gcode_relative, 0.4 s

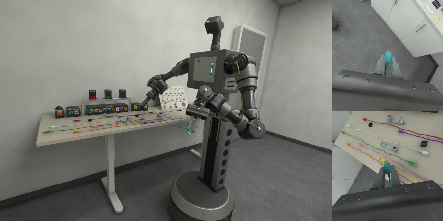R 449 -311 172, 56 -34 -75, -66 -73 -17, 16. L 450 312 172, 57 34 -75, 66 -73 17, 16. Base. Camera 925 870 429, -49 -84 -23, -87 49 6

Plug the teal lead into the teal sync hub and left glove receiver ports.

T1 G91 G1 X0.3 Y-0.3 Z0.2 A0.0 B0.0 C0.0 S0.0
T2 G91 G1 X0.0 Y0.0 Z0.0 A0.0 B0.0 C0.0 S0.0
M100 (base) 0.1 0.0 -0.1
